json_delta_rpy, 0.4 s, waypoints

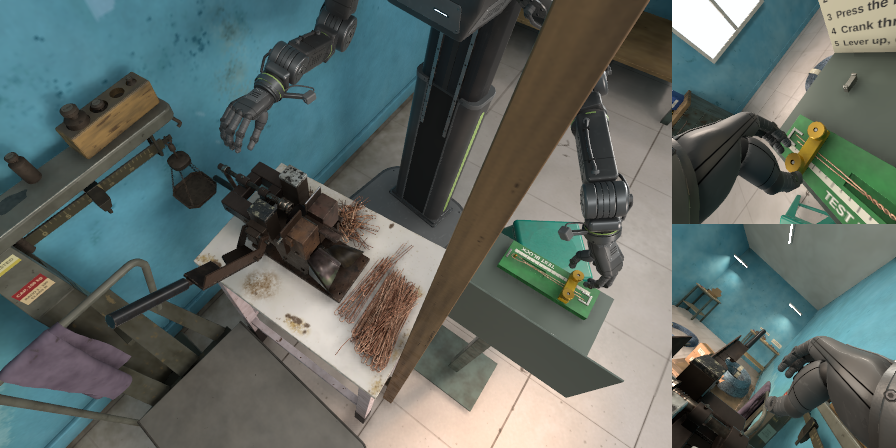R 536 -83 286, 64 18 -74, 72 20 67, 35, tips 12 15 105, 18 63 106, 3 63 105, -10 64 102, -23 65 92. L 153 562 93, -1 -12 -99, -14 -98 12, 33, tips 13 -16 104, 20 -63 106, 5 -62 105, -9 -34 54, -18 -34 49. Base. Camera 771 460 925, -33 -38 -87, -73 69 -2

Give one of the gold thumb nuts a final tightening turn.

{"right": {"position": {"x": 0.8, "y": 0.3, "z": -0.5}, "thumb": {"thumb_x": -0.1, "thumb_y": -0.6, "thumb_z": -0.4}, "index": {"index_x": -0.1, "index_y": 0.7, "index_z": -0.1}, "middle": {"middle_x": -0.4, "middle_y": 0.1, "middle_z": -0.3}, "ring": {"ring_x": 0.0, "ring_y": -0.4, "ring_z": -0.3}, "little": {"little_x": -0.1, "little_y": -0.3, "little_z": 0.0}}, "left": {"position": {"x": 0.6, "y": 0.6, "z": -10.7}, "rotation": {"roll": 0.4, "pitch": 0.0, "yaw": 31.6}, "thumb": {"thumb_x": -0.3, "thumb_y": 0.4, "thumb_z": 0.0}, "index": {"index_x": -0.3, "index_y": -0.8, "index_z": 0.0}, "middle": {"middle_x": 0.0, "middle_y": -0.1, "middle_z": 0.0}, "ring": {"ring_x": 0.0, "ring_y": 1.0, "ring_z": 1.8}, "little": {"little_x": 0.2, "little_y": -0.1, "little_z": 0.2}}}
